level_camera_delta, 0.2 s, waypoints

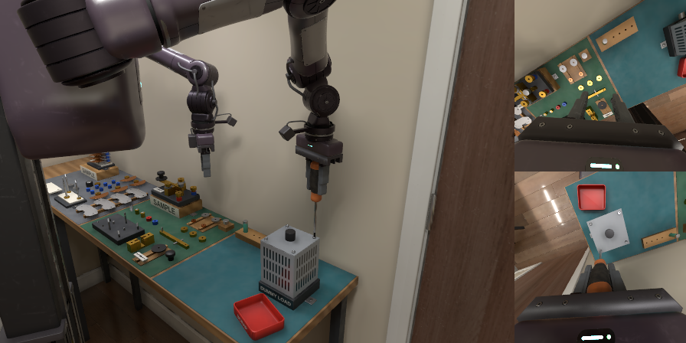R 136 353 819, 0 100 0, -54 0 84, 29. L -161 399 1068, 0 100 0, 24 0 -97, 44. Base. Camera 647, 0 36 93, 100 1 0

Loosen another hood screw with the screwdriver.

R500502500500447500471 L501500500499499500500 B500500500
